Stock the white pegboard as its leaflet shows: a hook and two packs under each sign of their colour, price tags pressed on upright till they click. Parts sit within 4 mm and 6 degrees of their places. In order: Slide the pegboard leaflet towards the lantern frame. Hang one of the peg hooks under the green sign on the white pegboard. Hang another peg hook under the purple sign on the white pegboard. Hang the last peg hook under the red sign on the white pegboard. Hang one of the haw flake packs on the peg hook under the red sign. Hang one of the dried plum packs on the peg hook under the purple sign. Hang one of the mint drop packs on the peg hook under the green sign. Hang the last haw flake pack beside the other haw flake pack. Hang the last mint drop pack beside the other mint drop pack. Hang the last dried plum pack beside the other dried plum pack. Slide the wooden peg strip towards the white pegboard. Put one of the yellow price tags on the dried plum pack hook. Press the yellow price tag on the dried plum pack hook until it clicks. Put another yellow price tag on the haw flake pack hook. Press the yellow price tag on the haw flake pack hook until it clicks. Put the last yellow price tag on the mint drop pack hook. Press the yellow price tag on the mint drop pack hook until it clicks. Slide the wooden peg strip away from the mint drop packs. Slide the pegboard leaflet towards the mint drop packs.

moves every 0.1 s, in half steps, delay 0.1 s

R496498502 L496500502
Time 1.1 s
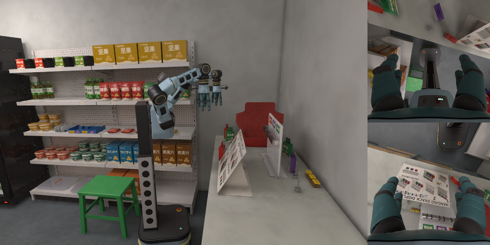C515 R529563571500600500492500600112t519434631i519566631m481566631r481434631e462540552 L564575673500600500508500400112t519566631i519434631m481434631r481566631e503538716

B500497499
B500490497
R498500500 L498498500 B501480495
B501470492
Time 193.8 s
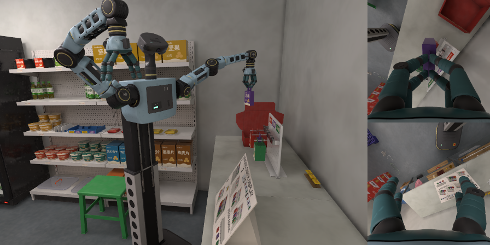C515 R444510449500600500564500577112t519434631i519566631m481566631r481434631e383486483 L621543650500600500596500527000t519506631i519494631m481494630r481506630e549506633

hold
L494526500500502500500
L490554496500506500500
L479592490500512500500
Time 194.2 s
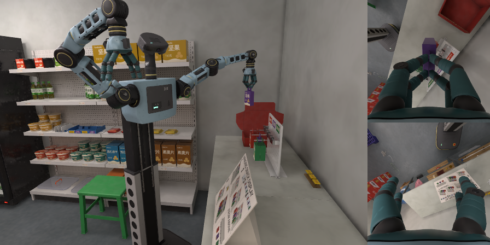C515 R445510449500600500564500577112t519434631i519566631m481566631r481434631e383486483 L621544650500600500596500527000t519506631i519494631m481494630r481506630e549506633

L469614483500518500500
L457634472499522499500
L447640462499526499500
L439642451499530499500
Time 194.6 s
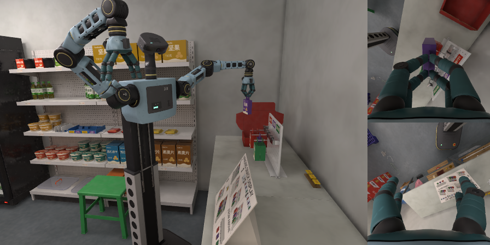C515 R444510449500600500564500577112t519434631i519566631m481566631r481434631e383486483 L617562648500600501598500519000t519506631i519494631m481494630r481506630e541509645

L434640444500530500500
L437638436500532500500
L444636428500530500500
L458632420497530500500
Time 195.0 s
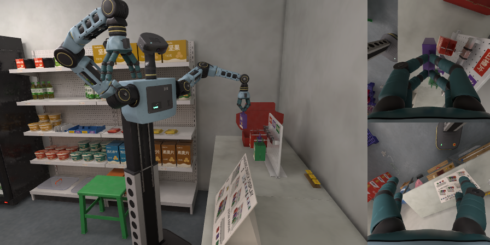C515 R444510449500600500564500577112t519434631i519566631m481566631r481434631e384486483 L608587640501600501600499501000t519506631i519494631m481494630r481506630e535511652

L475628417499528501500
L498616417499522501500
L519598421497516500500
L530574432
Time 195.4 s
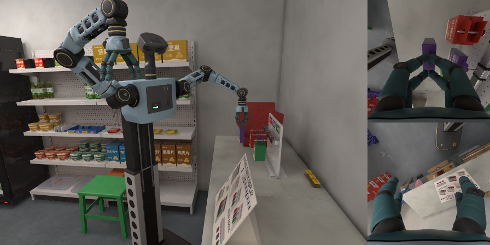C515 R444510449500600500564500577112t519434631i519566631m481566631r481434631e384486483 L603606628500600501599500486000t519506631i519494631m481494630r481506630e540519651

L536554446499504499500
L529534464
L520518480m500519489r500479487
L508506491
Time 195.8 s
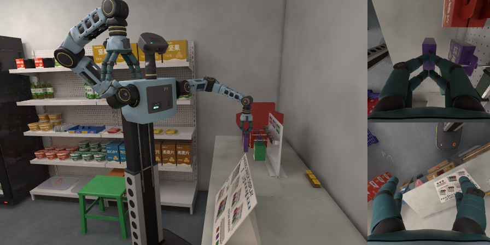C515 R445510449500600500564500577112t519434631i519566631m481566631r481434631e383486483 L608619616499600500598501480000t519506631i519494631m481494630r481506630e545538650

L503500497
hold
hold
hold
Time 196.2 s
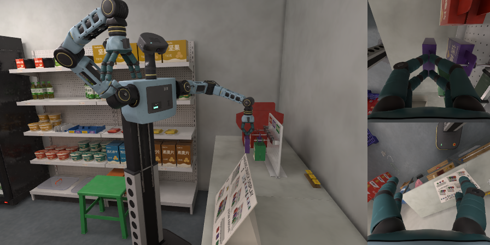C515 R444510449500600500564500577112t519434631i519566631m481566631r481434631e383486483 L610621615500600500598500481000t519506631i519494631m481494630r481506630e545542649

hold
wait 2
L513496498500498500500
L525494497501496501500
L537492494
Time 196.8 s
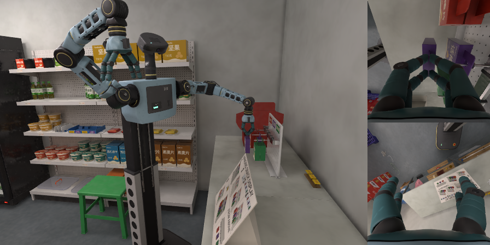C515 R444510449500600500564500577112t519434631i519566631m481566631r481434631e383486483 L611621614500600500598500481000t519506631i519494631m481494630r481506630e546543649

L541494493501496501500
L542496491
L541496490
L532500493
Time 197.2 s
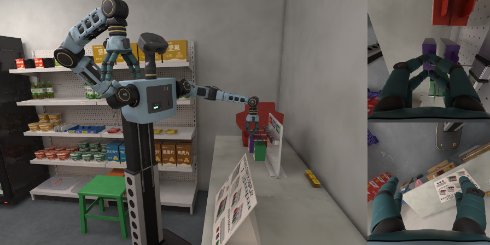C515 R445510449500600500564500577112t519434631i519566631m481566631r481434631e384486483 L618620613498600500599502483000t519506631i519494631m481494631r481506630e548553643

L523504494
L511504497
L504502499
hold
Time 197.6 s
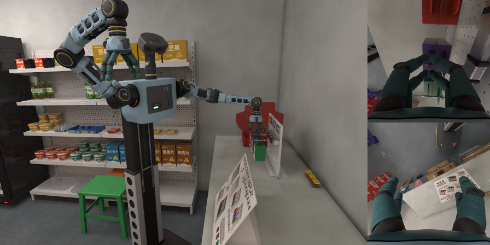C515 R445510449500600500564500577112t519434631i519566631m481566631r481434631e383486483 L622621612498600500599502483000t519506631i519494631m481494631r481506630e551557637

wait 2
Lt500493497i500513493m500510495r500489495
Lt500501500i500501500m500501500r500501500
Lt500502500i500498500m500498500r500502500
Lt500504500i500496500m500496500r500504500
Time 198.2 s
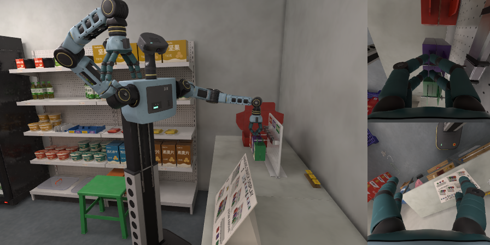C515 R444510449500600500564500577112t519434631i519566631m481566631r481434631e383486483 L623621612499600500599501483000t519508631i519493631m481492631r481507631e551558637

Lt500506500i500492500m500493500r500506500
Lt500506500i500492499r500507500
Lt500504500i500495500r500504500
Lt500501500
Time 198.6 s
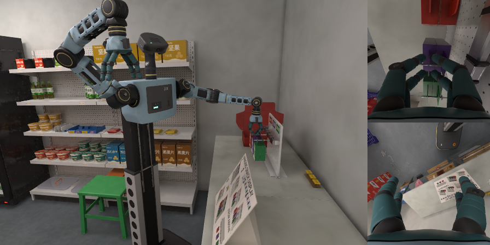C515 R444510449500600500564500577112t519434631i519566631m481566631r481434631e383486483 L623621612499600500599501483010t519513631i519487631m481487631r481512631e551558637

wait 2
L497472500t500512500i500488500m500488500r500513500
L496442501t500524500i500476500m500476500r500525501
L490406513504498499500t500534500i500466500m500466500r500535501
L482386527510496498500t500538500i500461500m500461500r500539500
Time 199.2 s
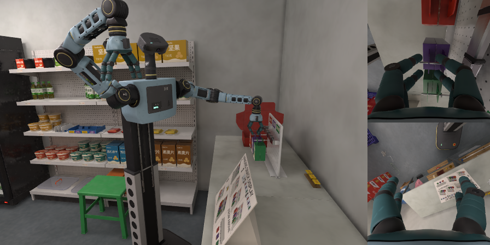C515 R445510449500600500564500577112t519434631i519566631m481566631r481434631e383486483 L623618612499600500599501483033t519525631i519476632m481476632r481524631e551556638

L474370544517494497500i500468499m500468499r500532499
L469364557523492497500t500518499
L465366572530488495500
L464374585534486494500
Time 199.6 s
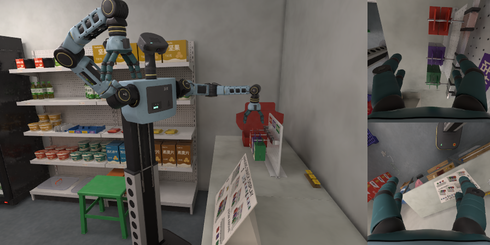C515 R444510449500600500564500577112t519434631i519566631m481566631r481434631e383486483 L620597618501600508599500486109t519563632i519437632m481438632r481563632e549546644

L464388602540484494500
L464400614545482494500m500499500
L466418626549480495500
L466432635551478497500
